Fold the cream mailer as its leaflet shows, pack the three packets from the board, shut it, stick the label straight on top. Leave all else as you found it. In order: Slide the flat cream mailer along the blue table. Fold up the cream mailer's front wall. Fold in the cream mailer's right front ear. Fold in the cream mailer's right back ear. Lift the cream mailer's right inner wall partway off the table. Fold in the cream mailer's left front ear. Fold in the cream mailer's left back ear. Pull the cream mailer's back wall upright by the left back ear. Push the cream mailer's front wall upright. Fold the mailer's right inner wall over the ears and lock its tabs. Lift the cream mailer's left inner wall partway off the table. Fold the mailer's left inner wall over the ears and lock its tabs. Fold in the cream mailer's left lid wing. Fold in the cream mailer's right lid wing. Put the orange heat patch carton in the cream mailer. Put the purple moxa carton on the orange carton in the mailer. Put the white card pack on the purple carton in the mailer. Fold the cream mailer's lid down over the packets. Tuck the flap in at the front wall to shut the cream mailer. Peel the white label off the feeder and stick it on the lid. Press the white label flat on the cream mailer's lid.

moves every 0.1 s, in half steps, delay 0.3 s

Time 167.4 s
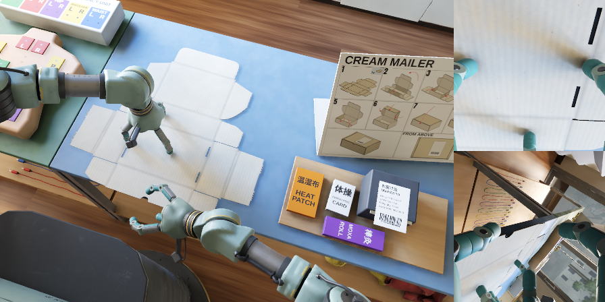C566 R451718305423554533450416521074t500455646i539522646m461523646e549667243 L447727363501600500403501477128t500573646i563465647m438465647e383646343

hold
Lt500497501i498496500m497496499
Lt500496501
Li498495500
hold
Lt500496502
R497498497 L497524497
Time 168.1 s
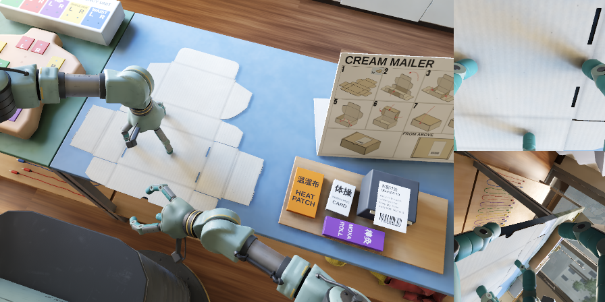C566 R451718305423554533450416521074t500455646i539522646m461523646e549667244 L447727363500600500403500477129t500572646i563465646m437463646e383646343

R495498489500502500500 L497516497
R492498488 L493514492m499499500
L489514485500498500500t500496501
L486514475500496500500m500500501
R497498497 L484514467502494499500m501501501
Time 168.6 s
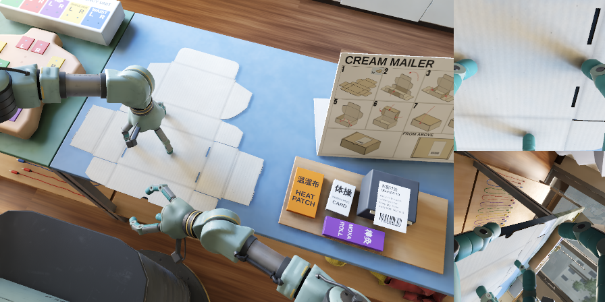C566 R450718305423554533450416521074t500455646i539522646m461523646e549668243 L447727363500600500403500478130t500572647i563464646m436462646e384645343

L485514465501494498500t500498500i499500501m502502501
L487514472i499506502m505504502
Lt500496500i494511502m509507502
Lt500493501i490514503m514509503
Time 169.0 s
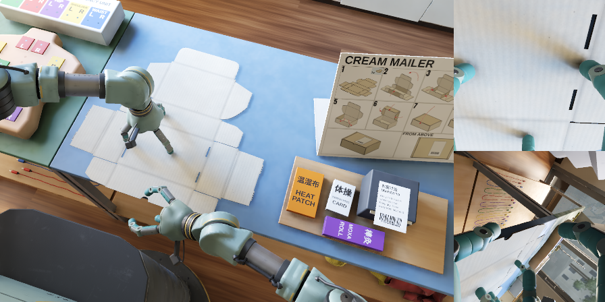C566 R450718304423554534450416522074t500455646i539522646m461523646e548668242 L446727362499600499403499476130t500570647i560459646m435461646e382645343

Li490513502
Lt500494501i493510502m510506502
Lt500497501i496506501m506504501
Lt500499500i499504500m503502500
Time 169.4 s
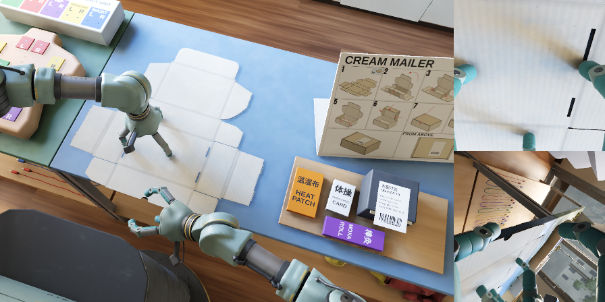C566 R450718303423554534450416521074t500455646i539522646m461523646e548668241 L445727359500600500403500475123t500568647i558462647m439465647e380645344

R498500501500502500500 L493514492t500501500i501502500m501501500
R501504502500506500500 L493502492t500502500i502501500m499500500
R502512506501510502500 L495488497i503501500
R505516509501512502500 L508486520501508502500t500502500m499500500
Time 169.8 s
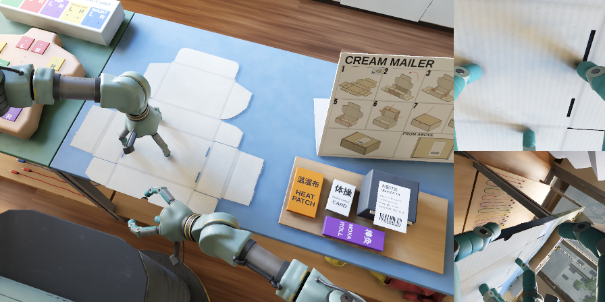C566 R450718303423554534450416522074t500455646i539522646m461523646e548669241 L445727359501600500403501475119t500567647i557465647m441466647e380645344

R505518511501514502500 L522486544500516500500i503500500
R507520510501514502500 L525498542500516500500t500503499i504498499m498499499
R507520510503514503500 L517512528
R508520512503514503500 L507526510i502499500
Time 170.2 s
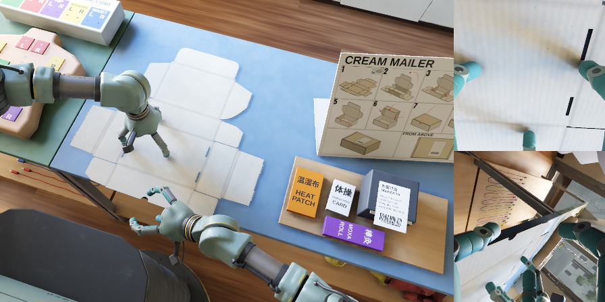C566 R451720305424554537452416524074t500455646i539522646m461523646e548670240 L445726361500600500403500476122t500569647i559466647m440465647e380644344

R505520511502514501500 L501532502m499499500
R502512508501510502500 L496530499
Lm498498500
Lt500499501m498497500
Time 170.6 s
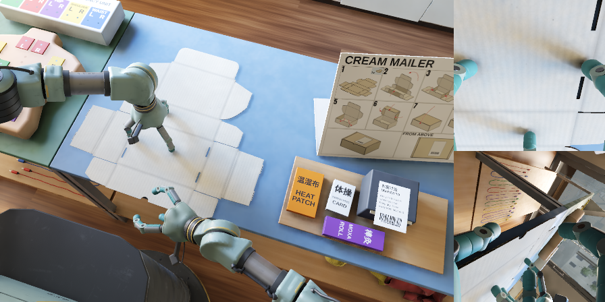C566 R452723307427552544456414527074t500455646i539522646m461523646e546674236 L449727365501600500402501482127t500572646i563465646m439466646e385646343

R501502504 Li499499500
Li499498500m497496500
Lt500498501m497495500
R499498504500502500500 Lm496495500
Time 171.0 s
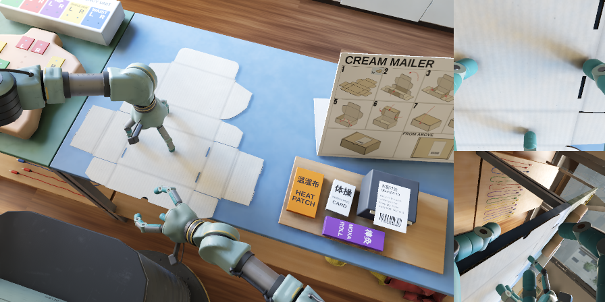C566 R452724307428551546457414528074t500455646i539522646m461523646e545675235 L449727365501600501402501482127t500573646i563465646m439466646e386646342

R505498524500514500500 Lt500497501i498497501m496494500
R512494540500524500500
R512484540500524500500 Lm495494499
R510470526 Lt500497501i498497501
R505464517500506500500 Li498496501
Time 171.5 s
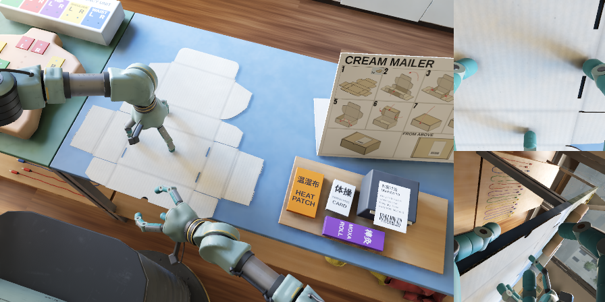C566 R453724308428551547457414528074t500455646i539522646m461523646e544676235 L449727365501600501402501482127t500573646i563465646m439466647e386646342

R507462517502498499500 Lt500496501i497496501
R512452526505490503500 Lm499498500
R519440536506484506500t500503500 Lm500499500
R525432549509482510500 Lm501499501
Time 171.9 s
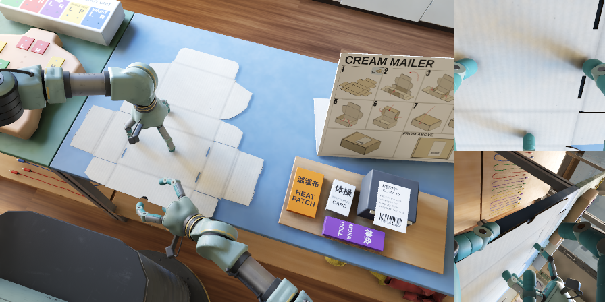C566 R454721313433551554461414533075t500454647i539522646m461523646e542679232 L449727365500600500402500482130t500573646i563465646m436462646e386646342

R533432559509482510500t500505500 Lm503500501
R536444569509486508500t500505500
R540460578506490505500t500505500 Lt500497502i500500501m504500501
R542480583 Lm505501501
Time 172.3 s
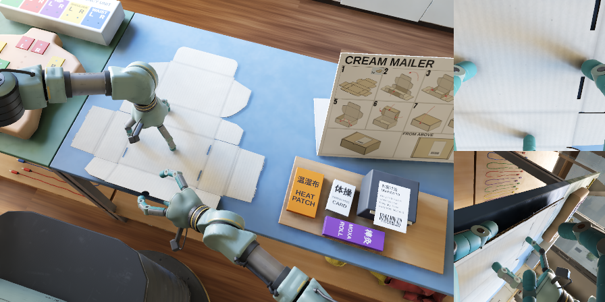C566 R457714316429548551461412529076t500452647i539522646m461523646e547672238 L449727366500600499402500481131t500572646i561462647m434462646e387646342

R542498583t500503500 Lm506501501
R538512576t500501500 Li500500501
R531520566t500499500 Lm507502502
R521518548 Li500501501
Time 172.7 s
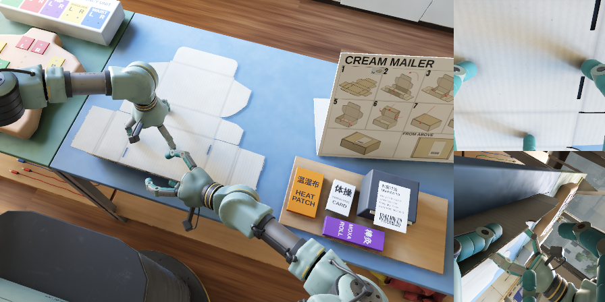C566 R461707326424544547463410524073t500457647i539522646m461523646e551661249 L449727366500600499402500481130t500572647i561463647m434462646e387646342

R513510528t500497500 Lm508502502
R509496489497498490500 Lt500497500i501501500m509503502
R509482453492494480500t500495500
R515482424487490471500t500494500 Lm510503502
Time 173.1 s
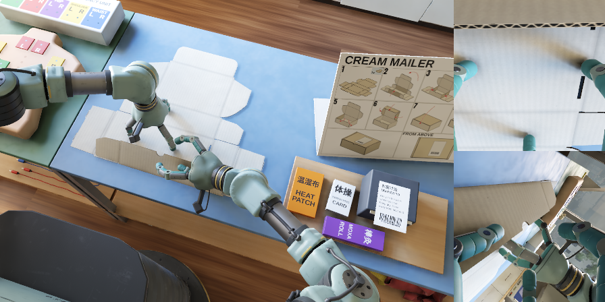C566 R466710336423544547463410524071t500459647i539522646m461523646e548664253 L449727366500600499402500481130t500572647i562463647m434462646e387646342

R521488410484490467500t500494500 Lm510504502
R531506409483490465500t500495500
R539522415484490467500
R546540423484488467500t500498501 Lm509504503
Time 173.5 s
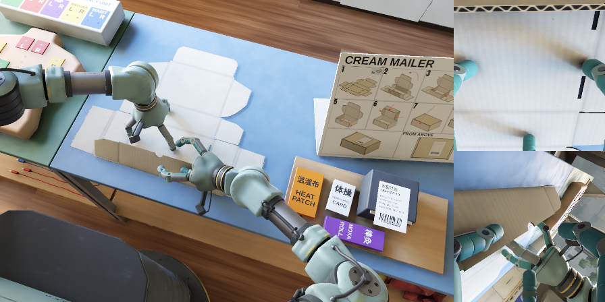C566 R468708332425551543456414526073t500457646i539522646m461523646e551658253 L449727366500600499402500481130t500573646i562464647m436463646e387646342

R549550433485488471500t500501500 Lm509504503
R537542451487490479500t500503500 Lt500496502
hold
Lt500495502
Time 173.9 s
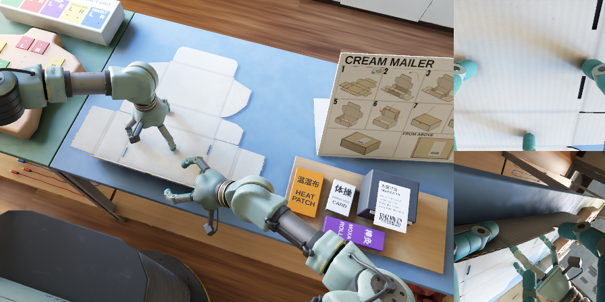C566 R473711318434567534440425530076t500452646i539522646m461523646e556649249 L449727366501600500402500481129t500573646i562464647m437463646e386646342

Lt500495501
R498500501499500498500
R498498501 Li501501500
hold
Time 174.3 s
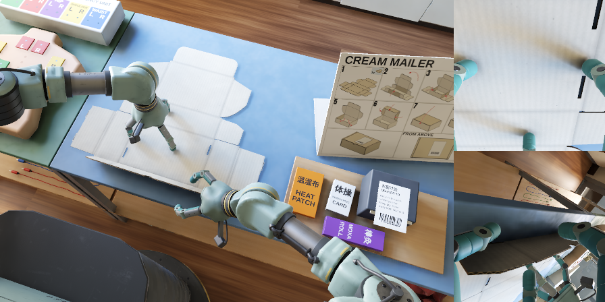C566 R478717312439574528433433531074t500455646i539522646m461523646e558648247 L449727366500600500402500481129t500573647i562464647m437464646e387646342

hold
R517492520500496500500 Li501501501
R532484543501492502500 Lm509505502
R536472564502492506500 Lt500494501
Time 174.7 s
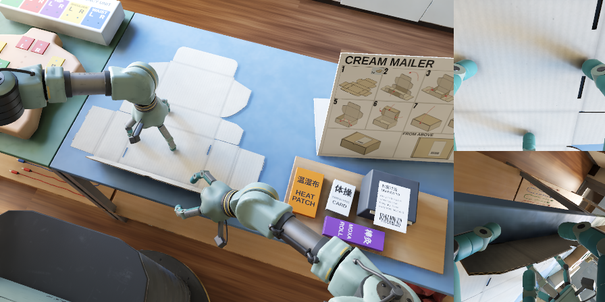C566 R478717312439574528432433531074t500455646i539522646m461523646e558648247 L449727366500600500402500480129t500573646i562464646m437463646e386646342

R527464573505494509500
R504460574505498511500
R483460574505500511500
R460464569506500513500 Lm508505503
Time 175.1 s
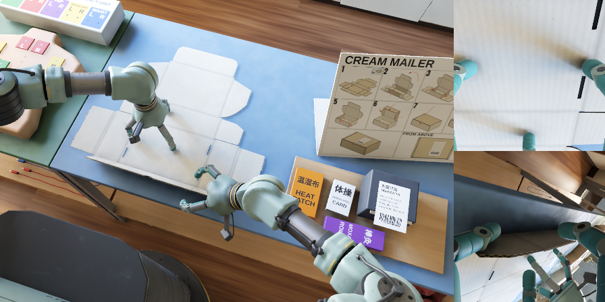C566 R482715316438574526432433529074t500455646i539522646m461523646e557646249 L449727366501600500402501481128t500573646i562464647m438464646e386646342

R443472559506500513500 Lt500495502
R427482543506500513500t500502500
R418494525506500513500 Li500502501
R416506505506500513500t500503500
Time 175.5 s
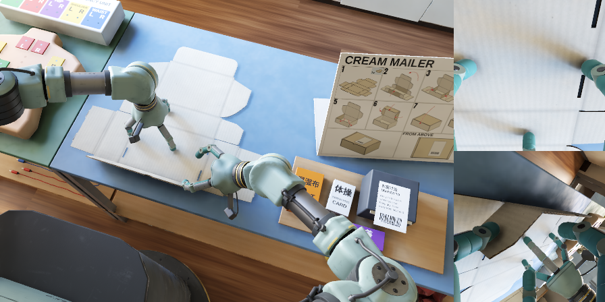C566 R481710328433569527436428526075t500453646i539522646m461523646e555647255 L449727366501600500402501481128t500572646i563464647m438464647e386646342

R421516487505500511500e478532517
R434522474503500511500e485530505
R447524470503500510500 Lm507504501
R465518475 Li499502500
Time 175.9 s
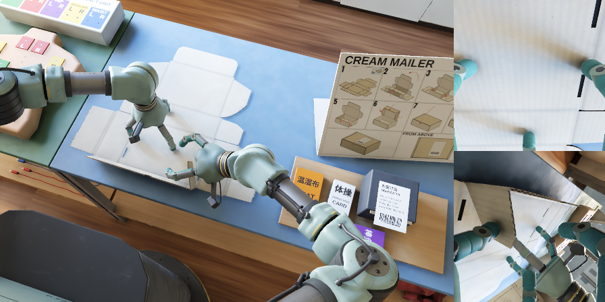C566 R470708333429564529441423524075t500454647i539522646m461523646e551651261 L449727366500600501402501481128t500572647i563464647m438464647e386646342

R481506487
R506480505499500498500
R524452518498500492500 Lt500495501m507504502
R539426519497500490500t500499500
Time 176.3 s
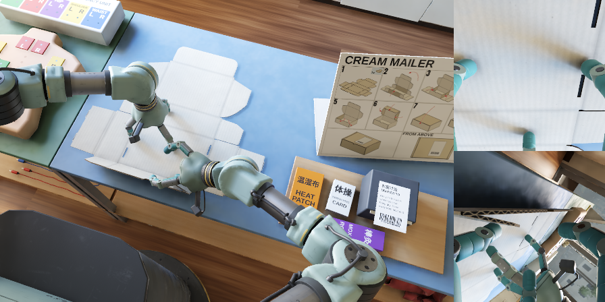C566 R461711329425559531445419522073t500456646i539522646m461523646e549655261 L449727366500600500402500481128t500572647i563464647m438464647e386646342

R547414517495502489500
R550424533493504485500 Li499503501
R552444560492506481500
R548472575492508481500 Lt500496501m506504502
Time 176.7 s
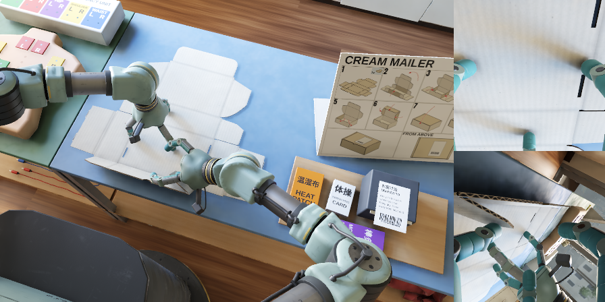C566 R463706330427561530443421523073t500456646i539522646m461523646e551651262 L449727366500600501402500481128t500572647i563463646m438464646e387646342

R533488559 Li498503502
R516498533496504493500
hold
hold
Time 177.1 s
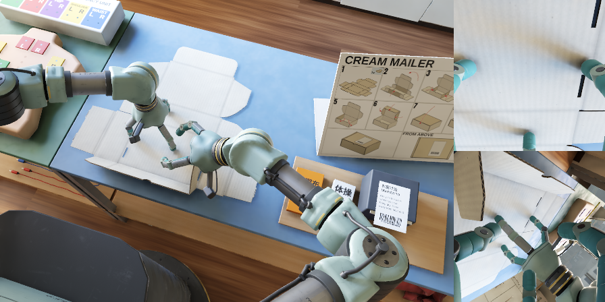C566 R472697337433568530438427527074t500456646i539522646m461523646e552642265 L449727366500600501402500481128t500572647i563463646m438464646e387646342

Li498503501
L498498501500500500500m506503502
hold
Li498504501
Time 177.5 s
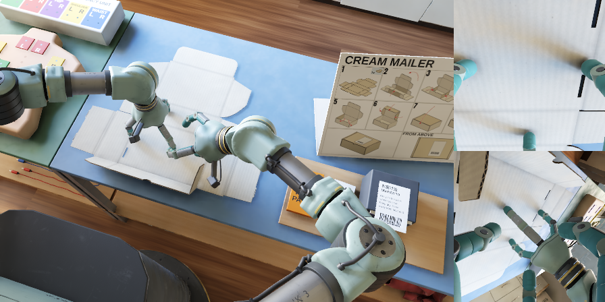C566 R474697341435570530436429530074t500456646i539522646m461523646e551641268 L449727366500600500402500481128t500572647i563464647m438464647e386646342

Lt500497500
Lt500498500
R500496500 L496504493t500499500i498501501m503501501
R511500522498502494500 L490520488t500501500i499500501m502501501
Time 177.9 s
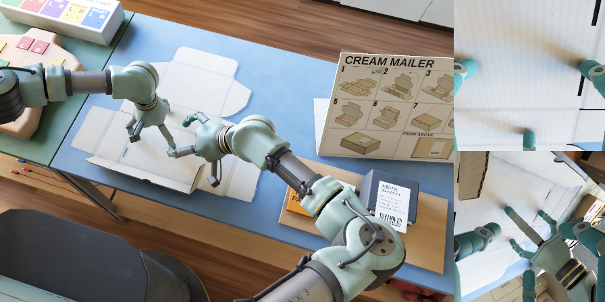C566 R474697342435570530436429530074t500456646i539522646m461523646e551641268 L449727367500600500402500481124t500570647i562466647m440465647e386646342

R527506546497506490500 L487532485498502501500i499500500m501501500
R551520566494510487500 L487534485t500502500i499499500m501500500
R577536573494512487500 Lt500503500m501500500
R597550573495514489500 L488534487t500505499i501500500m501500500
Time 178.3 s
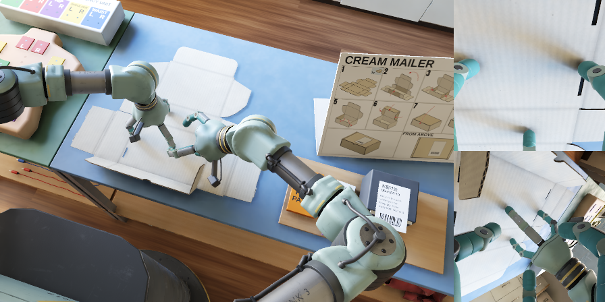C566 R475697342436571530436429530074t500456646i539522646m461523646e551640268 L449727367501600501402501481122t500568647i562466647m440466648e386646343

R608558567495514491500 Lt500506499
R608562559495514491500 Lt500507499i502501500m501500500
R600568553495514491500
R579574545495514491500 Lt500507499i503501500
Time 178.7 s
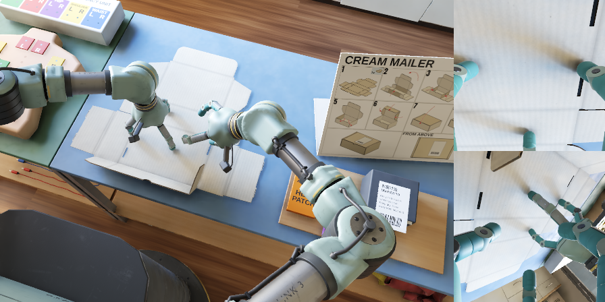C566 R485701353442575531433434535074t500456646i539522646m461523646e548641273 L449727366500600500402500483123t500567647i560464647m439465647e386646342

R555574538495512491500 Lt500507499
R532554524496508493500 Li504501500
Lt500504500m501500501
R506512505 Li505501500
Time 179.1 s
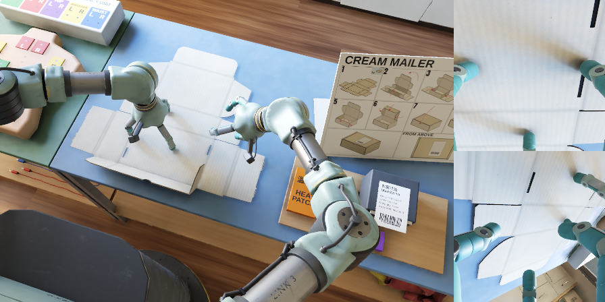C566 R503714362448579533434439543074t500456646i539522646m461523646e543648277 L449727366501600500402501482126t500572646i560464646m438464646e386646342

Lt500503500
Li506501500
Lt500502500
R498500501 Lm500500501
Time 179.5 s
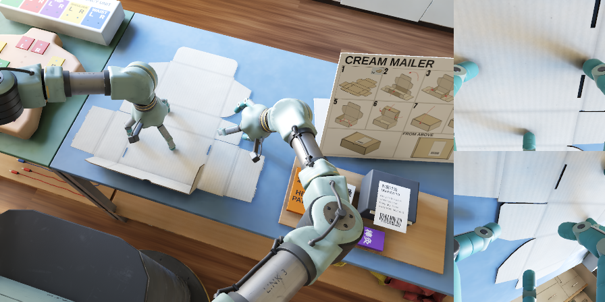C566 R506719365451581533433441545074t500456646i539522646m461523646e541649279 L449727366501600500402501482127t500573646i560464646m438464646e386646342

R496510501 Lt500501500i506501500
R494518502 Li505502500
R487518504 Lt500501500
R479510506e487502512 Li502502500
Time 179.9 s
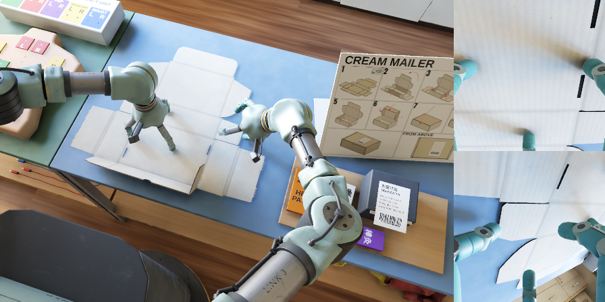C566 R506719365451581533433441545074t500456646i539522646m461523646e541650279 L449727366501600500402501482129t500574646i563464647m438464647e386646342

R475504508 Lt500500501i500502501
R475500506501500502500 Li499502501
R482490503507500510500t500499500 Li498502501
R487478498513500521500 Lt500499500i497502501
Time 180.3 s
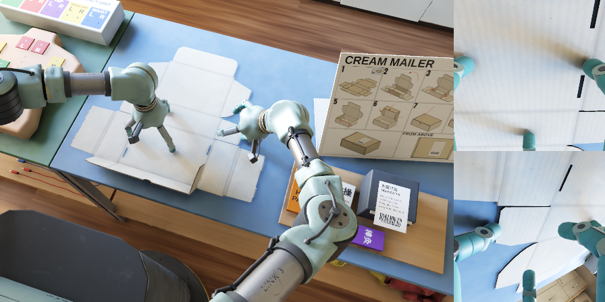C566 R504722365451581533433441545073t500456646i539522646m461523646e539651280 L449727366500600501402500482131t500574646i567464646m438464647e386646342

R492470494519500530500 Li496502501
R494462494523500535500
R492456494524498539500t500507500 Li495502501
R487454498524496539500t500510500 Lt500498501i494503501
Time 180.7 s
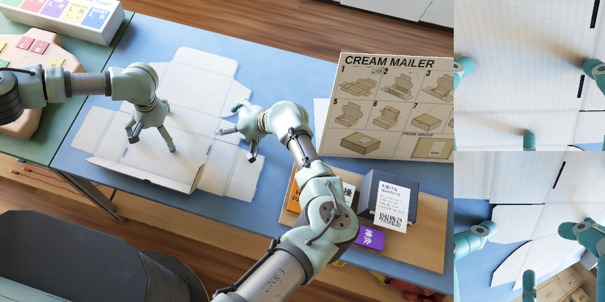C566 R503720366448577536436437543077t500450646i539522646m461523646e540651279 L449727366500600501402500483131t500574646i566464646m437464647e386646342

R476452503524492539500t500512500 Lt500497501
R461452508522488537500t500514500 Li493503502
R443456513518484530500t500515500
R429464520511484524500t500514500 Lt500495502i493503503
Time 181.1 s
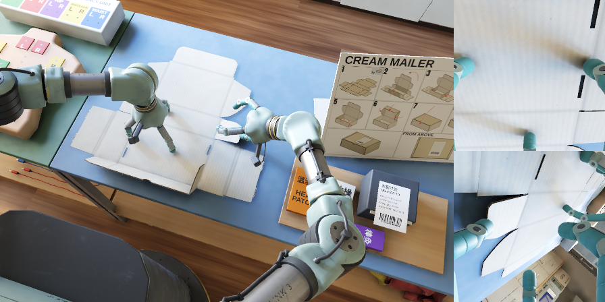C566 R504714365435563543448422534079t500447647i539522646m461523646e542656272 L449727366500600501401500483132t500574646i566463645m437465647e386646342

R420480524 Lt500494502i493503503m503497500
R429490528t500497500 Lt500494502i492503503m504496500
R435504526t500493500 Lt500494502
R433520527t500493500 Lt500493502i491503503m504497501
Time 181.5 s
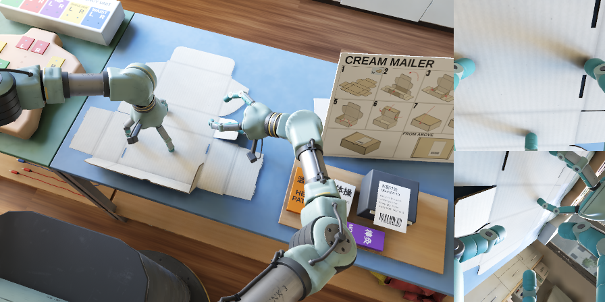C566 R496707366424549542457413524069t500463646i539522646m461523646e540659273 L448727366501600501402501482132t500575646i565464646m436466647e385646342

R435534526t500495500 Li490504503
R440544522 Lm505496501
R451550517 Li489504503
R462548512 Lt500492502
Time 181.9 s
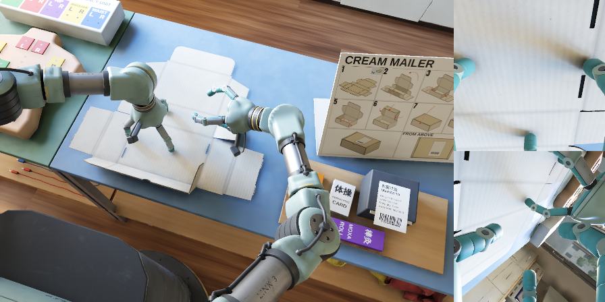C566 R484708371422547542459412522073t500456646i539522646m461523646e533663279 L448727366500600500402500482132t500574646i565463646m436465646e386646342

R477536507 Li488505503m506497502
R489512503
R498474501 Lt500491502i488505503
R504440499 Li487505503
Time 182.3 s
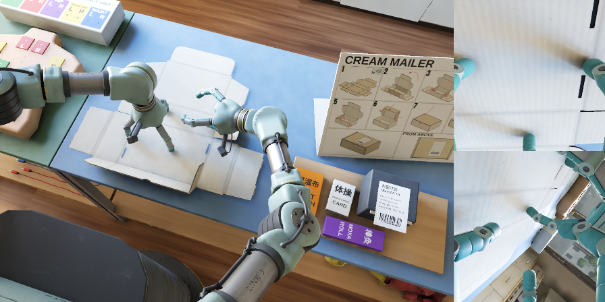C566 R478715373422547542459412522074t500455646i539522646m461523646e527666281 L448727366500600500402500482132t500574646i565463646m437463646e386646342

R516416491499500496500 Lt500490502m506501502
R532408480495502491500
R552418459491504484500 Lt500489502i487506503m506503502
R569434439487506477500 Li486506503
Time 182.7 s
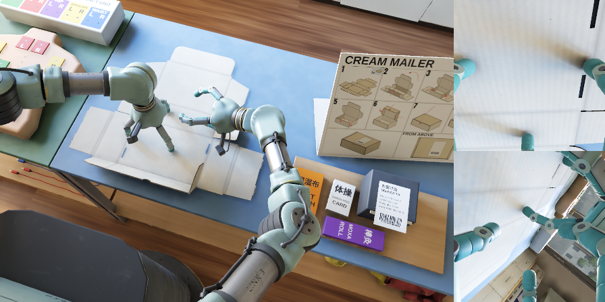C566 R478709373423547542458412522074t500455646i539522646m461523646e530664281 L448727366500600500401500483132t500574646i564463646m437460646e386646342

R577466418483506472500e588424438 Lt500488501m506504502
R579496403482504470500e578432434 Lm507505502
R578520393480500468500 Lt500487502i486506503
R577532389480500468500 Li486506503m508505502
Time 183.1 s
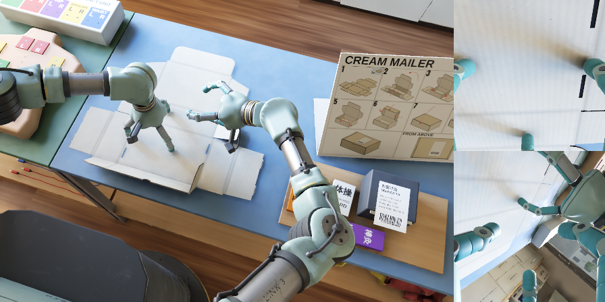C566 R486699367428555542452417527074t500455646i539522646m461523646e539657276 L448727366500600500401500483132t500574646i564463646m437461646e386646342

R576538387479500467500 Lt500487502m508506502
R574542392479500467500 Li485506503
R569550404480500468500 Lt500486502m509507502
R562562421480498468500 Li485507503
